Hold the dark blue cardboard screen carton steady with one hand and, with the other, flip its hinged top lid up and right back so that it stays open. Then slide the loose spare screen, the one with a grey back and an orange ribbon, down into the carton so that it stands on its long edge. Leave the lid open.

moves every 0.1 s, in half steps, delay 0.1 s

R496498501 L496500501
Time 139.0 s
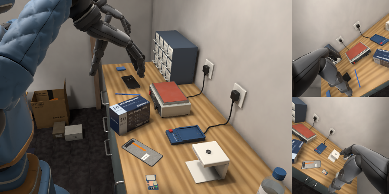C531 R483567390500600500597500523096t517487622i529606624m506607625r482607621e432558323 L469581519500600500403500477096t517513622i529394623m506393625r482393621e394566566

Rt507504501i500503499m500501500
R497498503t537526501i501512494m500509498r500504499
Rt558557488i503527483m500525493r499513495
Rt553582468i504532476m500533487r497528485
Rt514590453i503525480m500531484r497531480
Rt485568461i502513488m500522484
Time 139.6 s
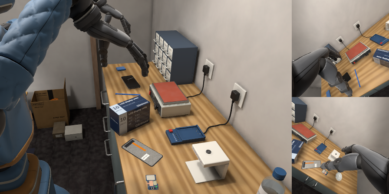C531 R483567390500600500597500523085t564521620i531621616m506623621r481615619e432558323 L469581518500600500403500477096t517513622i529394623m506393625r482393621e394566566

Rt480534480i501506494m500510491r499508492
Rt487510496m500501499r500501499
Rt494497507i499496504m500475515r501487510
Rt490490514i498487511m500420515r505445520
Rt481484516i497475518m500396476r508405495
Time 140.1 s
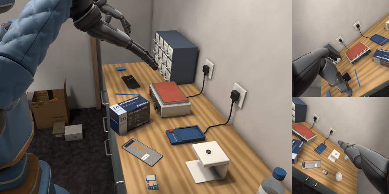C531 R483567390500600500597500523029t564599576i533640600m506648606r479641601e432558323 L469581518500600500403500477096t517513622i529394623m506393625r482393621e394566566

Rt474483512i498483512m500420447r507412454
Rt479488505i499490506m500464449r503449440
Rt490491501i500496502m500494476
Rt496492499i499495502m500499493
Ri499493503m500501494r500501495
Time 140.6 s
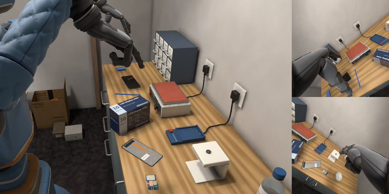C531 R483567390500600500597500523000t538586600i530617618m506540570r487537564e432558323 L469581518500600500403500477096t517513622i529394623m506393625r482393621e394566566

Rt498492498
R494502503t499496499
R493506504501498504500t499497499m500500499
R490510507503496509500
R487514507504494510500
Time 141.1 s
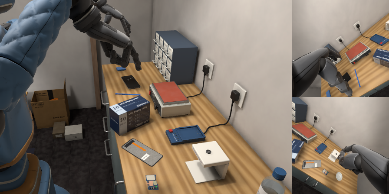C531 R483568390499600500597501523000t536579595i530610621m506541565r487538559e432559323 L469581518500600500403500477096t517513622i529394623m506393625r482393621e394566566

R484518509504492513500
R480520511507490516500
R478524512508490520500e499508496
R474526511509488521500
R471524513512486524500
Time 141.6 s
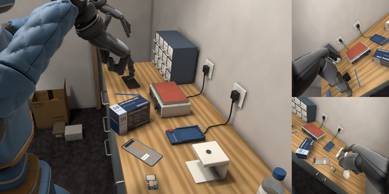C531 R479574393484599504594514531000t535577594i530610621m506541565r487538559e432561322 L469581518500600500403500477096t517513622i529394623m506393625r482393621e394566566

R467526515515486527500
R466524516516488529500e499518493
R461522517518486530500e496512493
R459516517520486533500e496514493
R459512517525486535500e497522491
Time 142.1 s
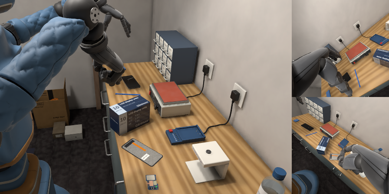C531 R469581397458590514583532546000t535577594i530610621m506541565r487538559e431564320 L469581518500600500403500477096t517513622i529394623m506393625r482393621e394566566

R459506517527488535500e500522494
R459498517532490536500e500524494
R460490519534492539500e494520494
R467480520537494539500e497518494
R473468520539500541500e499518493
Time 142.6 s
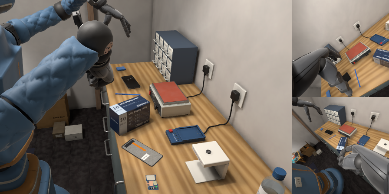C531 R457581401428564528563542565000t535577594i530610621m506541565r487538559e429569316 L468581518500600500403500477096t517513622i529394623m506393625r482393621e394566566

R481458521541506544500e497522494
R491446522544512546500e497522494
R501430524544516552500e500520497
R512418527542522562500e503516500
R528406526540528572500
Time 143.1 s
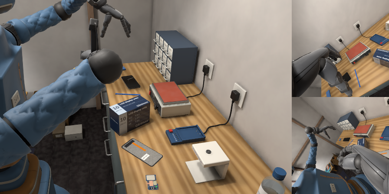C531 R454566408414513550551538577000t535577594i530610621m506541565r487538559e427574314 L469581518500600500403500477096t517513622i529394623m506393625r482393621e394566566

R542396524537528586500
R556394521534526600500
R566406517531522606500
R569424512528514608500
R571444508525506608500e515514510
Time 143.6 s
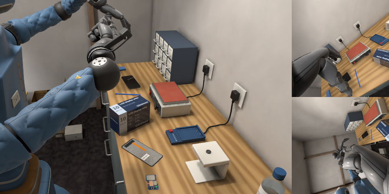C531 R469536414454434559533549581000t535577594i530610621m506541565r487538559e426577313 L469581519500600500403500477096t517513622i529394623m506393625r482393621e394566566

R571464505524502607500
R569486503524500607500
R564504503525498605500
R558522503527496604500e514514512
R555538503527496601500e514516512
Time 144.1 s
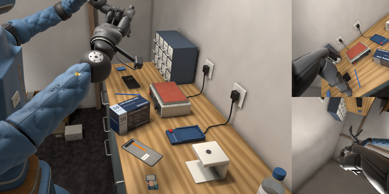C531 R490528414530415544489543590000t535577594i530610621m506541565r487538559e428578314 L469581518500600500403500477096t517513622i529394623m506393625r482393621e394566566

R548552501526496600500e510512507
R537562504527496598500
R527568505529498594500
R515570505527500590500
R506574503526504588500
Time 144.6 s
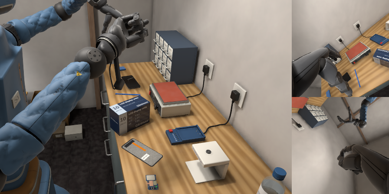C531 R507545414592475531466489593000t535577594i530610621m506541565r487538559e430582316 L469581519500600500403500477096t517513622i529394623m506393625r482393621e394566566

R500574503526506586500
R494574503523508583500
R487572501522510578500
R482568501521512574500e508514509
R479564498518514571500e508518509
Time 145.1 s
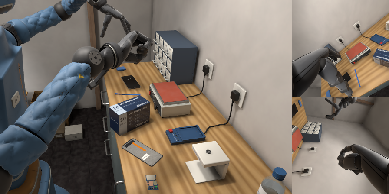C531 R508568413586544527498452587000t535577594i530610621m506541565r487538559e432585317 L469581518500600500403500477096t517513622i529394623m506393625r482393621e394566566

R478558494515514565500e508516509
R478552491513516560500e507514507
R476546492508516555500e508514509
R475540491507514548500e507512507
R475534491505514543500e506512506
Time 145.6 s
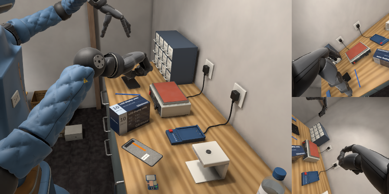C531 R501586411549583526541452578000t535577594i530610621m506541565r487538559e433588319 L469580518500600500403500477096t517513622i529394623m506393625r482393621e394566566

R478530491502514537500e507512507
R479524492502512531500e506512506
R482520492502510528500e506510506
R486516494501508524500e506508506
R486512497501506518500e504508504
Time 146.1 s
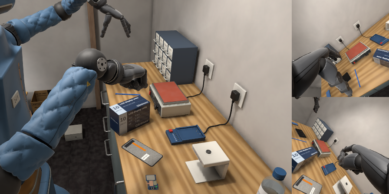C531 R495595408521595524563468570000t535577594i530610621m506541565r487538559e433590319 L469581519500600500403500477096t517513622i529394623m506393625r482393621e394566566

R487508498500504511500e503508503
R490504498498504507500e503508503
R494500500498502504500
hold
R497498503500500500500
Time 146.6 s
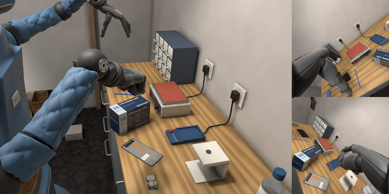C531 R493597407511597523569476568000t535577594i530610621m506541565r487538559e434591320 L468581518500600500403500477096t517513622i529394623m506393625r482393621e394566566

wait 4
R494496503
R493496504
hold
R497498503
hold
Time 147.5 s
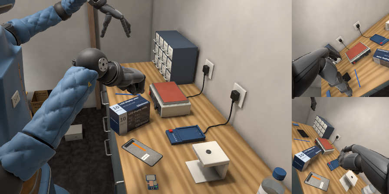C531 R492597407511597523569476568000t535577594i530610621m506541565r487538559e434590320 L469581518500600500403500477096t517513622i529394623m506393625r482393621e394566566

Lt500499500i500501500m500501500r500501500
R500510508503494497500 L498510483507508496500t500497501i500502501r500503500
R505526517506486494500 L498526460517518492500t500499500i500499500r500501500
R509536519507480493500 L497538445523522492500t500497501i500502501m500504500r500503500
R509538521507478493500 L497540442524524491500t500499500m500502500r500501500
R508536523507480493500 L499538443524524491500
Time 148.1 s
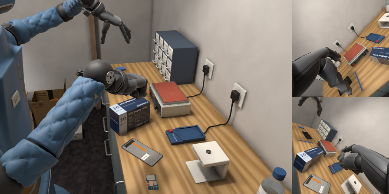C531 R494602410512595528562471573000t535577594i530610621m506541565r487538559e433594320 L469586511504599511401506488096t517511623i529395624m506395625r482395621e397567563

R508536523507480493500 L497538445523524492500
R509538521507480493500 L496538443523524492500e539502463
R509538521507480493500 L497538442524524491500i500499500e541500459
R506536521507480493500 L497538445524524491500
R508538523509480495500 L497540445524524491500
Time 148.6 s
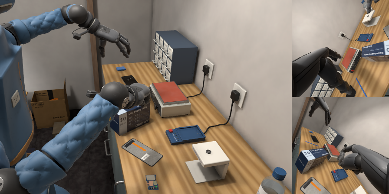C531 R497613416511592538543461582000t535577594i530610621m506541565r487538559e434601323 L470597494519592534402514516096t517510623i529397625m506396625r482396621e405568556

R508536523507480493500 L497538445524524491500
R509536521507480493500 L497538445523524492500
R508536523507480493500 L497540445523524492500
R509540524507482493500 L497540445524524491500
R509540524507484493500 L496538446524524491500e534506443
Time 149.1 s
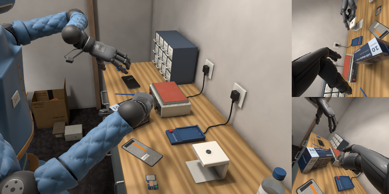C531 R500624422508588546524453585000t535577594i530610621m506541565r487538559e437610329 L471608479535580548410515541096t517510623i529398625m506396625r482396621e415570546

R508540523506484494500 L496538446524524491500e531506446
R509540524503484494500 L496538446523524492500e528508446
R509544527503488494500 L497540448523524492500
R508546529504490496500 L497540448524524491500
R509548527503494497500 L496542446524524491500
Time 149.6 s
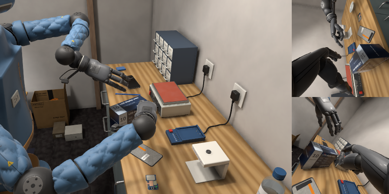C531 R503635429505586552511448585000t535577594i530610621m506541565r487538559e439618340 L472617466551566555421510561096t517510623i529398625m506396625r482396621e423571532

R509546527500496497500 L497538450521522491500
R506542527 L497532456519520493500
R504530521 L497524467514516495500
R501518513500500500500 L496514482509510497500
L496506493
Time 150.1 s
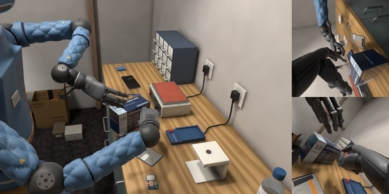C531 R506647435504585553507447584000t535577594i530610621m506541565r487538559e441624349 L473626453566551555435501576096t517510623i529398625m506396625r482396621e427575519

R497500503
hold
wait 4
L496498504
Le502498496
hold
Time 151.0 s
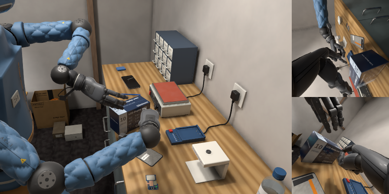C531 R506648436504585553507447584000t535577594i530610621m506541565r487538559e441624350 L473627452567550555437500577096t517510623i529398625m506396625r482396621e428575518

L496498501
hold
Lt500499501i500501500m500501500r500501500
R491502505 L499518501
R485506514e503500509 L499544501
R482508519 L499560501i500497499m500501500
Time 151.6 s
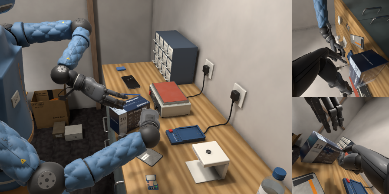C531 R506648436504585553507447584000t535577594i530610621m506541565r487538559e441625349 L472627452567550555437500577095t517510623i528400625m506396625r482397621e428575518

R481506521 L497560500
R484504515 L497560500e503538483
R491500505 L499556501
L500550503e499544493
L500544503e496556501
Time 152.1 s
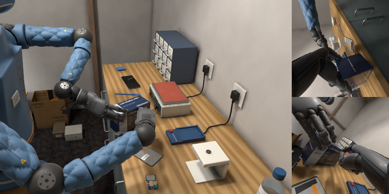C531 R503650440504585553507447584000t535577594i530610621m506541565r487538559e440625349 L473645452567550555436500577093t517509623i528401626m506397625r482397621e428586515

L501538504e494548503
L501532504i500496499
L500520506
L497508503
hold
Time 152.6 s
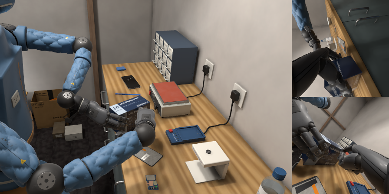C531 R503650440504585553507447584000t535577594i530610621m506541565r487538559e440625349 L474654452567550555437500577094t517509623i528400625m506397625r482397621e427595516

Lt500497500i500501500m500501500r500501500
Lt500493500i500504500m500505500r500505500
Li500505500
Lt499494500i500504500m500505500r500505500
Lt499494500i500504500m500505500r500505500
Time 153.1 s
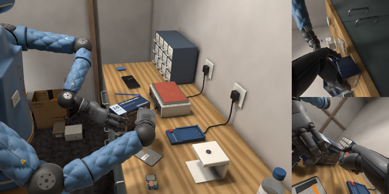C531 R503650440504585553507447584000t535577594i530610621m506541565r487538559e440625349 L474655452567550555437500577088t517504623i528400625m506400624r483400621e427595516

Lt500493500i500505500m500505500r500505500
Lt500493500m500505500r500505500
Lt500494500i500504500m500505500r500505500
Lt500497500i500501500m500501500r500505500
Lt500493500i500502500m500501500r500501500
Lt501488501i500505501m500502500r500501500
Lt501485500i500506501m500503500r500502500
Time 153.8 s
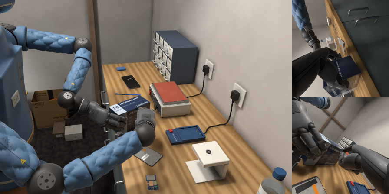C531 R503650440504585553507447584000t535577594i530610621m506541565r487538559e440625349 L474655452567550555437500577073t517496623i528407625m506407624r483407621e427595516

hold
Li500507500m500504500
Lt500487500
Lm500505500
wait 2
R493498507
R490500512
R485500517
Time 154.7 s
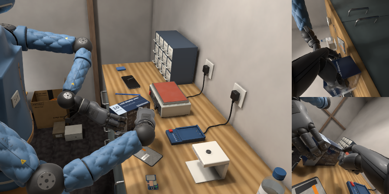C531 R502650441504585553507447584000t535577594i530610621m506541565r487538559e440625349 L474655452567550555437500577071t517495624i528408625m506407625r483407621e427595516

R484498515
R488498511
hold
hold
R494488503
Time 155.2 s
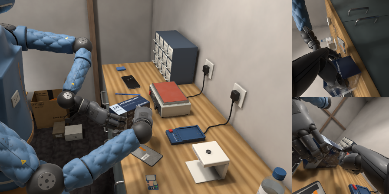C531 R501650443504585553507447584000t535577594i529610621m506541565r487538559e440626350 L474655452567550555436500577071t517495624i528408625m506407625r483407621e427595516

R494478503 L497498500501502499500
R496470504
R493470507i500502499
R490470510
R488468511i500502499
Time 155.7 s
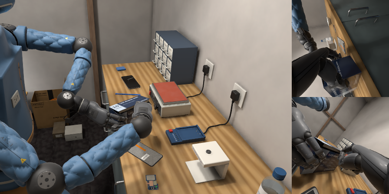C531 R500644444504585553507447584000t535577594i529609621m506541565r487538559e441624349 L474655452567550555437500577071t517495624i528408625m506408625r483408621e427595516

R487466515i500502499
R484468518i500502499
R480470522
R477472528e513488507
R472474532
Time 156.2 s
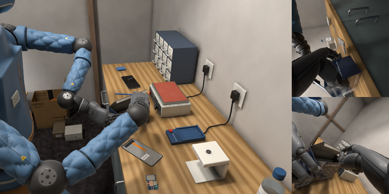C531 R496636448504584554507446584000t535577594i530612620m506541565r487538559e442622348 L474655452567550555437500577071t517495624i528408625m506408625r483408621e427595516

R468478536
R465488541496500498500
R463498546493498498500
R461506546484498501500 L497500503
R462514544476500504500
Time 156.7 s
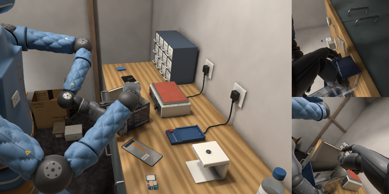C531 R488631458504586551506449586000t535577594i530616618m506541565r487538559e445619351 L474655452567550555437500577071t517495624i528408625m506408625r483408621e427595516

R466518537472502502500i499492504
R474520530470502501500i499489505
R481516521479500501500i499494502
R487512512490500501500i500499500
R493506507i500502499
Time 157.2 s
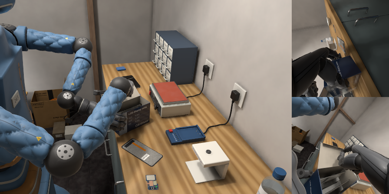C531 R481636465503594533507467594000t535577594i529608621m506541565r487538559e450614358 L474655452567550555437500578071t517495624i528408625m506408625r483408621e427595516

R496500504497500500500
hold
R496498501500500500500
R497496497500500500500 Lt500490500i500505501m500503500
R510476482492500500500 Lt500497500i500502500m500501500r500501500
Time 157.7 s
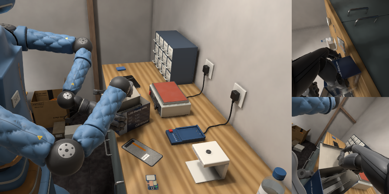C531 R481637466502595531508469595000t535577594i529610621m506541565r487538559e450614359 L474655452567550555437500578071t517495624i528408625m506408625r483408621e427595516

R525456465484502501500e514456495 Lt500501500i500499500m500499500r500499500
R529456456483506502500e513454488 Lt500501500i500499500m500499500r500498500
R528468451484512504500e506466483 L497498500t500501500i500498500m500498500r500498500
R527480450487516504500 L494498497t500502500i500497500m500497500r500497500
R523486448489520503500 L490496495t500507500i501495500m500494500r500495500
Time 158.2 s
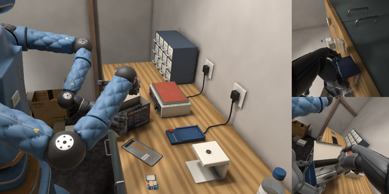C531 R488628454502598518514482597000t535577594i529610620m506541565r487538559e453604356 L474655452567550555437500578075t517498623i528406625m506406625r483406621e427595516

R520498445490526504500 L482494490t500512499i501494500m500489500r499490500
R520504445491530503500 L475488485t500512499i500495500r499493500
R520512445491530503500 L469476479m500495500r499494500
R520518445491530503500 L469462479500498500500i500496500
R518528447493530504500 L474446481e506474480
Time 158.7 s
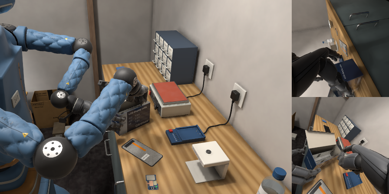C531 R495629440502599510537490593000t535577594i529610620m506541565r487538559e450601347 L469652448567550555437500578096t516511622i529399625m506395625r482397621e428595513

R516538449493530504500 L478432485497500500500e506464489
R515548452493528501500 L486424491494502500500e504460504
R515558455493526501500 L496424498493506501500e501460521
R515568455494524503500 L503430503489510503500e496464537
R512572458494522503500 L504440504483514505500e492472549
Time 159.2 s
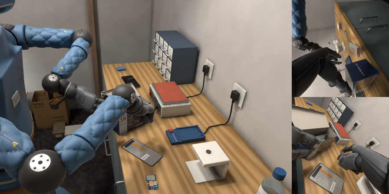C531 R500641426501600503561497579000t535577594i529610620m506541565r487538559e446604339 L465634445568552552438502579096t516512622i529396624m506395625r482395621e429586513

R506546478496514501500 L506454506477518505500e486484560
R500514494 L508466506474522505500
L510470507472522505500
L510472507473524506500
L510474507473524506500
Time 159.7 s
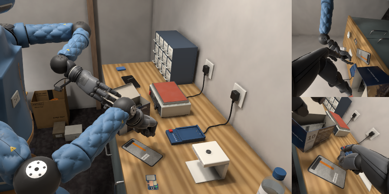C531 R503651420500600500569500572000t535577594i529610620m506541565r487538559e443607337 L468623445572564527453517586096t516512622i529396624m506395625r482395621e424581531

L510474507470524506500
L511476506470524506500
L511474506471524508500
L511474506471524508500
R497498500 L511476506470524506500
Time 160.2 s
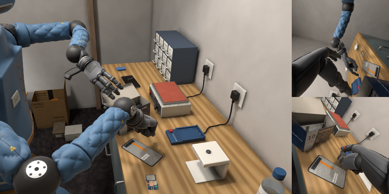C531 R503651420500600500569500573000t535577594i529610620m506541565r487538559e443607337 L472615445569571489473541587096t516512622i529396624m506395625r482395621e415584547

L511476506470524506500
L511476503472524505500
L511476503472524505500
L511476506471524508500
L511476506471524508500
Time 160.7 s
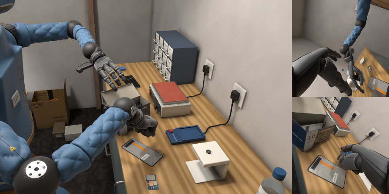C531 R503651420500600500569500573000t535577594i529610620m506541565r487538559e443607337 L476608445559567455489562577096t516512622i529396624m506395625r482395621e409586555

L510478505473522506500
L504486502483514502500
hold
L494498500
hold
hold
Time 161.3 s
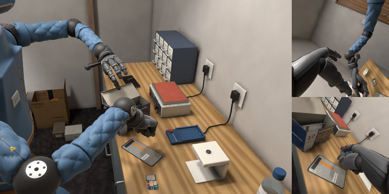C531 R503651420500600500569500573000t535577594i529610620m506541565r487538559e443607337 L478605445550560438496573568096t516512622i529396624m506395625r482395621e409584555

hold
L497500500
L496500498
hold
L496500501
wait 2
Rt500498502m500500501
Rt499484515i500499501m500498511r500498505
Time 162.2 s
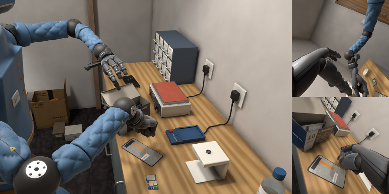C531 R503651420500600500569500573000t535577594i529610620m506541565r487538559e443607337 L478605445550560438496573568096t516512622i529396624m506395625r482395621e409584554

Rt493453530i500498502m500511540r501499527
Rt486426528i499494504m500541556r499521555
Rt486431516i499495503m500565547r496556557
Rt487449500i500498501m500557523r494569536
Rt493474495m500533504r496546511
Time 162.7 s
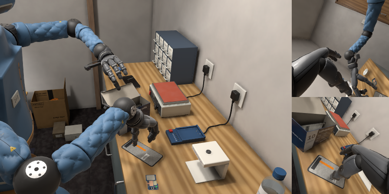C531 R503651420500600500569500573073t522505626i529605624m506585625r486568620e443607337 L478605445550560438496573568096t516512622i529396624m506395625r482395621e409584554

Rm500513499r498519499
Rm500505499r499510498
hold
hold
Li500499500m500499500r501508501
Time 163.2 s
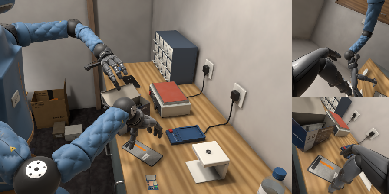C531 R503651420500600500569500573096t517488622i529604624m506607625r482605622e443607337 L478605445550560438496573568096t516512622i529396624m506395625r482395621e409584554

Li500498500r503536496
Lt501501500m500498500r505561471
Lr504554451
Lr502529454
Lt500501500i500498499r500507474
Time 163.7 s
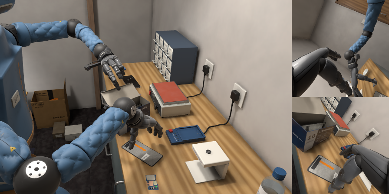C531 R503651420500600500569500573096t517488622i529604624m506607624r482607621e443607337 L478605445550560438496573568096t517512622i529396624m506393625r487458586e409584554

Lr500502491
Lr500500495
R497504503t499505501i500495500m500494500r500494500 Lt500495502i500504500m500505500
R497514503t499510501i499490500m500488500r501489500 Lt500489502i499509500m500511500
R497522503i500495500m500488500r501489500 Lt500487502i499508500m500512500
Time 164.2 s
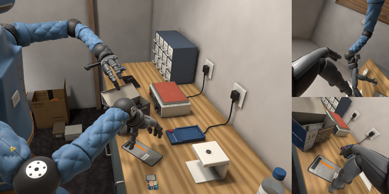C531 R503652420500600500569500573096t517490623i529601625m506604624r482604621e443607337 L478605445550560438496573568096t517511623i528401626m506396625r487460567e409584554

R496524501t500507501i500496500m500495500r500496500 Lt500496501i500498499m500501500
R496526501i500498500r500497500 Lt500496501i500499499m500502500r500500498
R497526503t500502500m500499500 Lt500498500i500502500m500503500r500500499
R497526503i500499500 Lt500498499i500503499
R496526501 Li500502500r500500501
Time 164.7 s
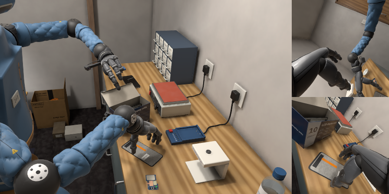C531 R503659420500600500569500573079t517499624i528594625m506596624r483595621e442610337 L478605445550560438496573568078t517500625i528406625m506405625r487460566e409584554

R496524501e503506509 Lt499502500i500499500
R497522503 Lt500495501i500503501m500504500r500500499
R499514501 Lt500498500i500501500m500501500r500500501
R496508501 Lt500496500m500501500r500500499
Lt500494500i500502500m500502500r500500498
